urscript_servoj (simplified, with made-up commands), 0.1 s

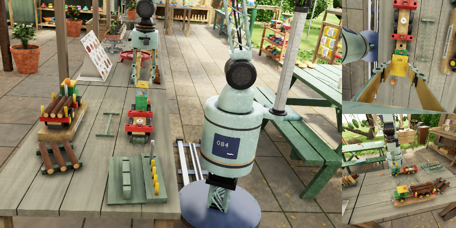R joints 77 12 137 -1 32 -95, 129 -448 194, -1 0 -100, 32 -95 0, 56. Torso joints 34. Base. Camera 1509 122 667, -88 -26 -40, -32 95 7
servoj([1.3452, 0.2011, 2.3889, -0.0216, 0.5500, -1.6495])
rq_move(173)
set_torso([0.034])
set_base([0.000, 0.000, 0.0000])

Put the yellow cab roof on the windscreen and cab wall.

servoj([1.3182, 0.2031, 2.3853, -0.0058, 0.5536, -1.6759])
rq_move(187)
set_base([0.000, 0.000, -0.0003])
